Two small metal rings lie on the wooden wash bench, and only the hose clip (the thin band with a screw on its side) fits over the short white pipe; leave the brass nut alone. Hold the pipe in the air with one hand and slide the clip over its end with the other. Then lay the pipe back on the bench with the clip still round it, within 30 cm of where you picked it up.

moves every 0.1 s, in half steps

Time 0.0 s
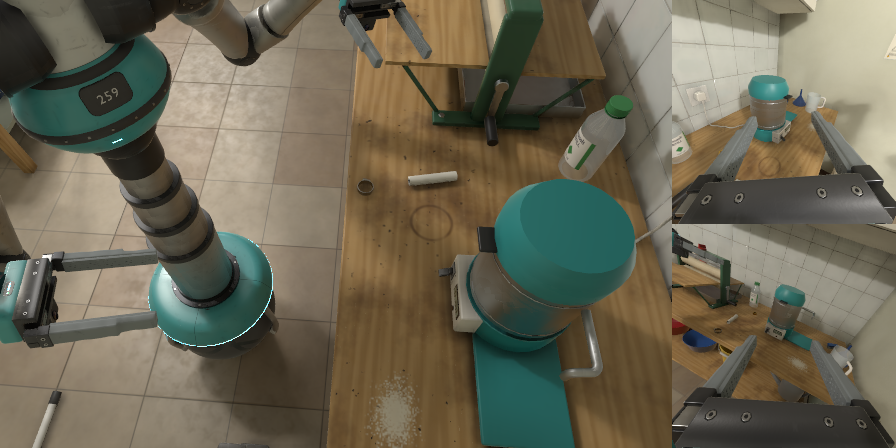C559 R447619303595521521526478406080e368659327 L525616397543514411412483455080e449653454

hold
R500504500 L500504500
R500514500e500514500 L500514500e500514500
R500530500e501530498 L500530500e502530501
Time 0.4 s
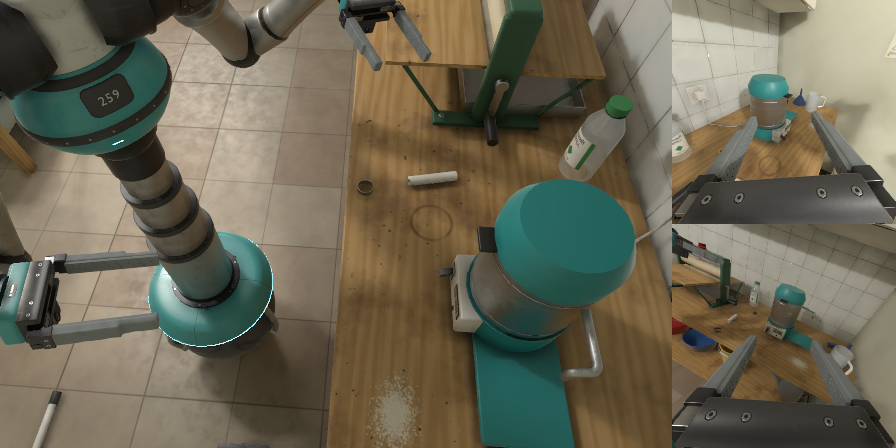C559 R447622303595521521526478406080e367660327 L525619397543514411412483455080e448654454

R500542500e500542500 L500542500e500542500
R500550500e499546506 L500550500e495546497
R500550500e499546506 L500550500e495546497
R500548500e498544503 L500548500e497544498
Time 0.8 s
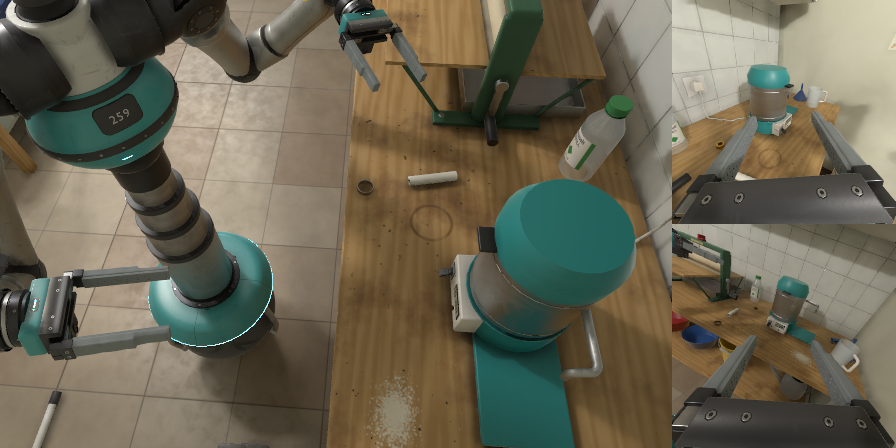C559 R447632303595521521526478406080e367669328 L525629397543514411412483455080e447664454

R500544500e497542501 L500544500e500542500
R500542500e500542500 L500540500e502542501
R500542500e500542500 L500542500e502542501
R500540500e501542498 L500540500e502542501
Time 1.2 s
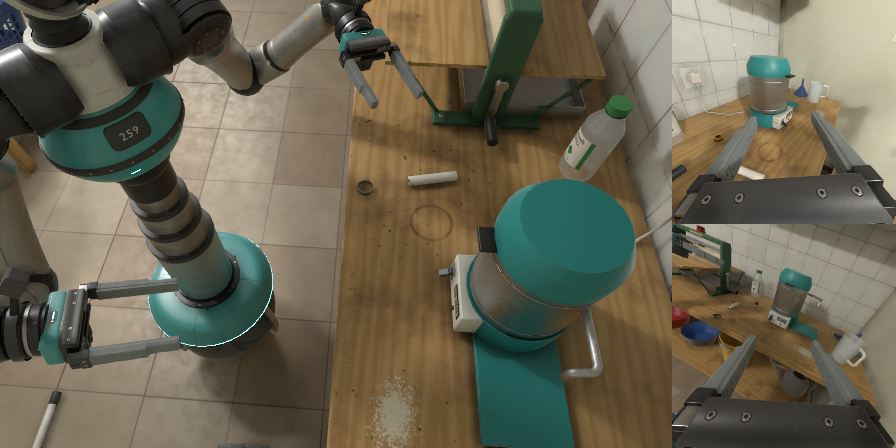C559 R447642303595521521526478406080e367679329 L525638397543514411412483455080e447673453

R500542500e500542500 L500542500e500542500
R500540500e500540500 L500542500e500542500
R500540500e500540500 L500542500e500540500
R500534500e501538494 L500534500e505538503
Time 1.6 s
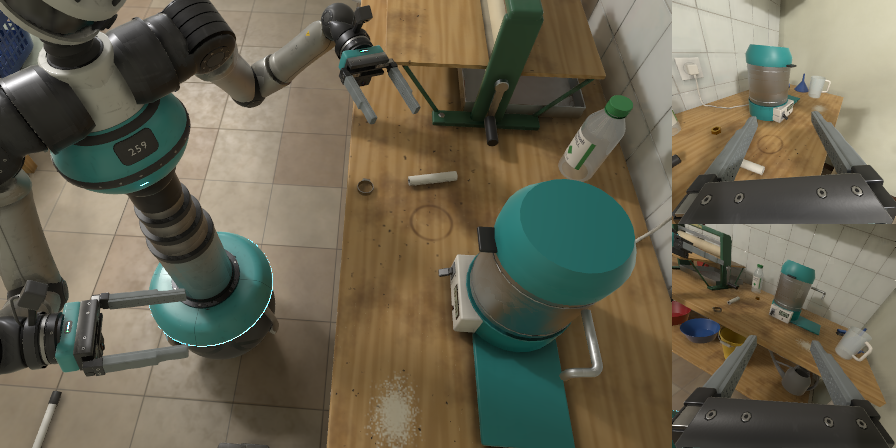C559 R447649303595521521526478406080e367687329 L525646397543514411412483455080e447682453

R500522500e504530489 L500520500e510530506
hold
R500500500
hold
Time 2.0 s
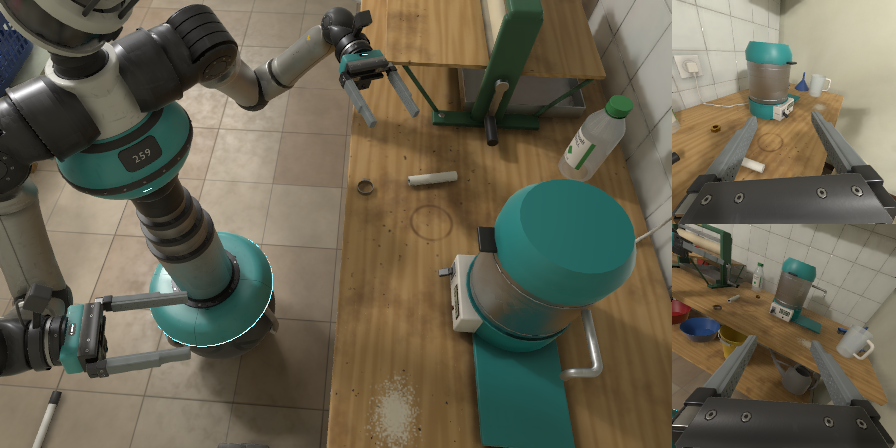C559 R447652303595521521526478406080e368691327 L525648397543514411412483455080e449686454

hold
hold
R509504512498498503473 L504506500502496504460
R521508528497494505500 L512510500505490507460
R534512545497490510500 L519514499508484514462
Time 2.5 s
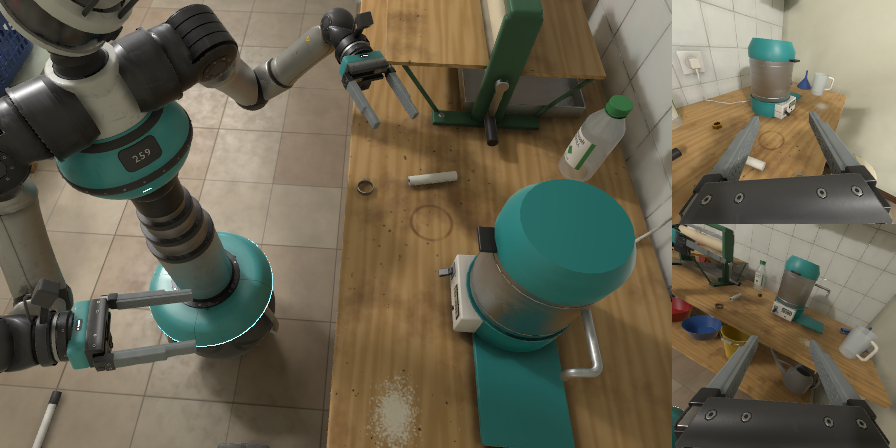C559 R449653306594524523528477407071e368691327 L526650396545517412414482452068e448685455

R545514558495486513500 L524518498512480519500
R551516568493484517500 L528522500516478521500
R555518573493482517500e546494485 L530524501515476522500
R556518576493482517500e555492488 L528524500515476522500
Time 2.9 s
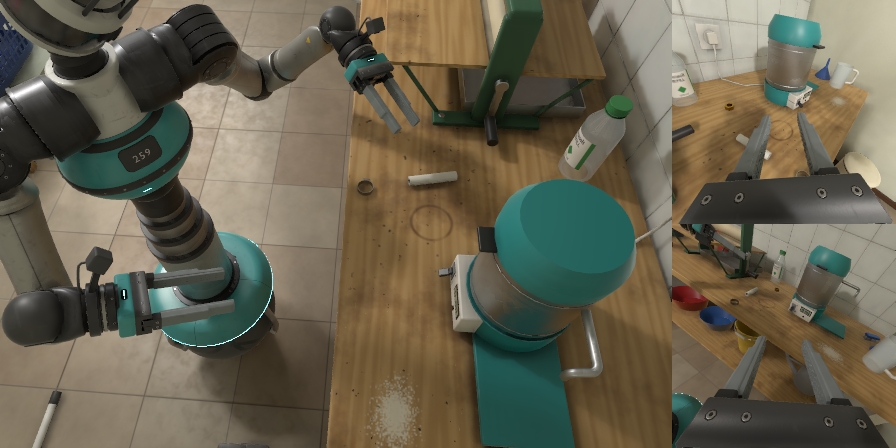C559 R459656319588535532541477412053e375690324 L531654396554532423426475438039e452681459

R556520576492482518500e557490489 L528524500515474522500
R554520575492484518500e561486491 L528522500515474522500
R554518575493484517500e563486494 L528524500515474522500
R556518576493482517500e568482497 L527524501515474522500
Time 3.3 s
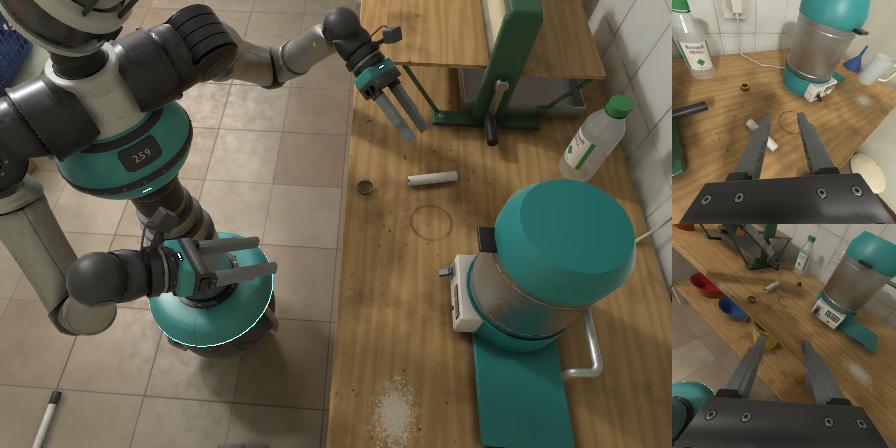C559 R471661335578548540555479419053e388687322 L537659396561549438443472423039e461676463

R554518575493482517500e571480501 L527522501515474522500
R552518574493482517500e572476507 L527522501515476522500
R554518575493482517500e571474513 L525522500515476522500
R554518575491482516500e571470517 L524520502517474523500
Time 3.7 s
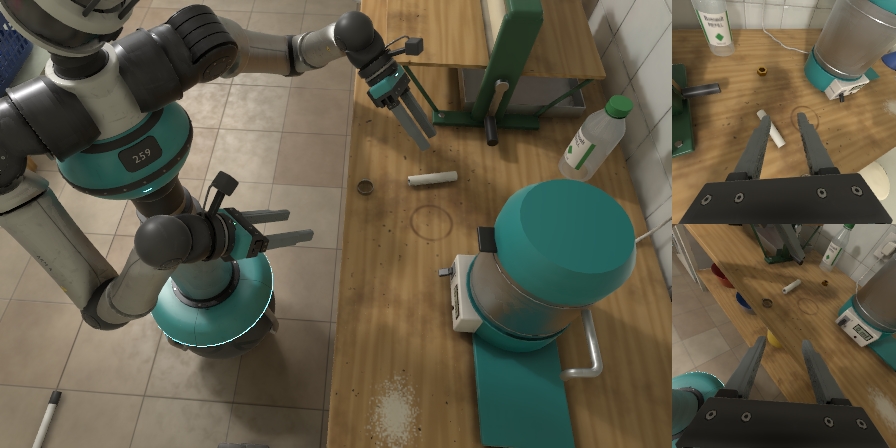C559 R483665351565559547567483428053e404682323 L543664396561565455463473411039e474668464

R552520574490484517500e570468519 L524522502517474523500
R553518572493484517500e566458510 L525522500515476522500
R553518572493482517500e562450501 L523522499515476522500
R552518571493482517500e562440496 L521520500515476522500e556428490
